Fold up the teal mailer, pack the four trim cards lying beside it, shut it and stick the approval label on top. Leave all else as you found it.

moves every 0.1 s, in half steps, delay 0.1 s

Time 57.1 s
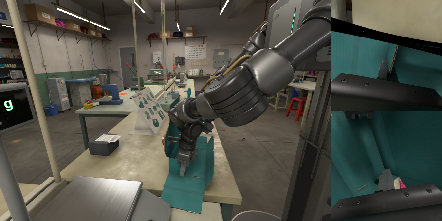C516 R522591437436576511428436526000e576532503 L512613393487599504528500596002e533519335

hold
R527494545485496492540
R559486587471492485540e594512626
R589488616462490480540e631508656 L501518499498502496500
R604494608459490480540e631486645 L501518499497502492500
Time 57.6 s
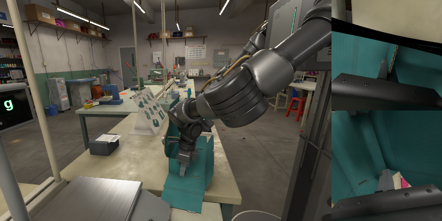C516 R529590447441581500423444531000e591533522 L512613393488599504528499596002e534519336

R616506589459492477540 L501518499496502489500
R626514566460490475540 L503518497496502486500
R629524526462490474540 L501520499495502485500
R627534489462490474540 L501520499495502485500
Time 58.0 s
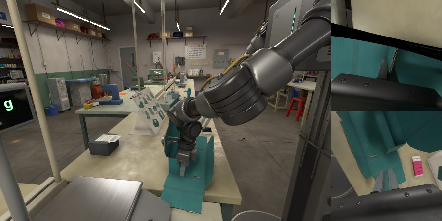C516 R549590462452585477415463538017e608529540 L512613393490599503528500596003e533519337

R603544450464492474530
R573552423467492476500 L499518499498502490500
R536564414476494482500
R507570429487494491500
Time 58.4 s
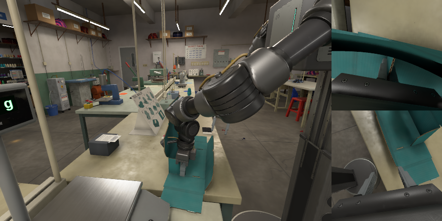C516 R572599453470583453408489539062e621532541 L512613393494600502528500596002e533519338

R480548471497492500500
R464520514504490511500
R451498534507488517500e482484514
R446494527508488518500e479484511
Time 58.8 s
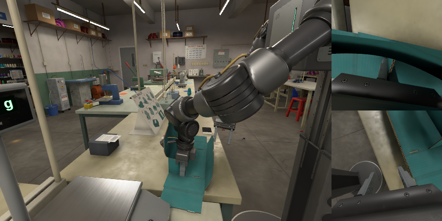C516 R568607449471582450407488534062e619534538 L512613393494600502529500596002e532518338

R438490512508490515500
R437488495507492514500
R439486475504494511500
R442486460503498508500
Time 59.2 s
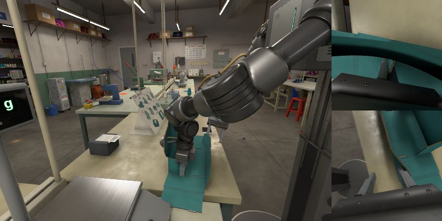C516 R559605451466581452406477527062e615533538 L512613393494600502528500596002e533518338

R456490447503500505500 L501518499
R468494442504500504500
R485500444504500501500
R496502451506502500500
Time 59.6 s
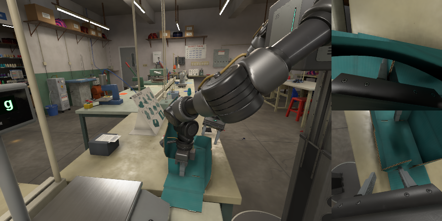C516 R550603441463580453407472526062e607537528 L512613393494600502528500596002e532518339

R499502467
R499502486
hold
hold
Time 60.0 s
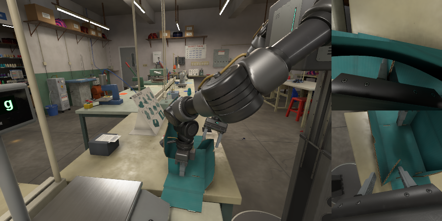C516 R551603435462581456408472526062e606539525 L512613393494600502529500596002e532518339

R491504495498498493460
R485506490498498490460
R481506486498498487460
R482506487498498487460
